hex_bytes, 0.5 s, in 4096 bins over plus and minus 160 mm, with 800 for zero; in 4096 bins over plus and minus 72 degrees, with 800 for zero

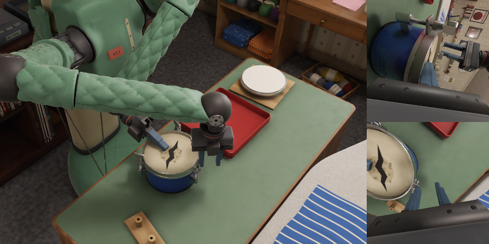R 84 938 763, 0 100 0, 100 0 8, 36. L -51 961 839, 72 32 -61, 25 -95 -20, 0. Base. Camera 1926, 1 71 70, 100 -1 0

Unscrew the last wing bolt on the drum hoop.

7B367B7F8800800800AB77FA8017F5800800800FFF800800800
